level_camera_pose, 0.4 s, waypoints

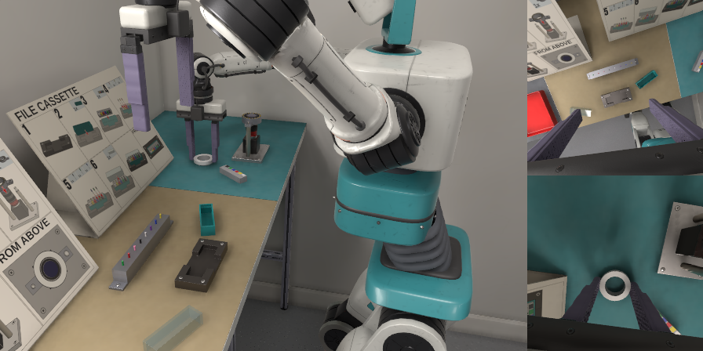R -162 522 1173, 0 100 0, 98 0 -20, 57. L -158 235 713, 0 100 0, 35 0 94, 128. Base. Camera 1404, 1 44 90, 100 -2 0
R459631543500600500598500480057 L461559428500600500535500594128 B500500500

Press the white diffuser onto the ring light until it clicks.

R460621544500600500598500480047
